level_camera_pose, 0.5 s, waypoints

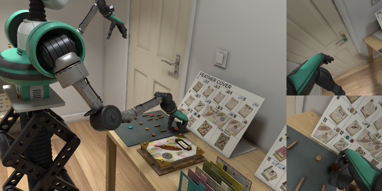R 212 647 1149, -1 100 0, 92 1 39, 12, tips 18 27 106, 18 65 107, 6 43 72, -10 40 64, -21 39 58. L -141 268 1569, 0 100 0, -81 0 -58, 96, tips 15 12 123, 21 -106 124, 4 -106 125, -13 -107 122, -28 -104 102. Base. Camera 651, 2 38 93, 100 -7 0
R553662537499600500592501539012t500500500i500500500m500500500r500500500l500500500 L465567642500600500419500442096t500500500i500500500m500500500r500500500l500500500 B500500500

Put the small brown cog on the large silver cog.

R552654535499600500592501539000t501514494i502486494m500500494r500500495l500500496
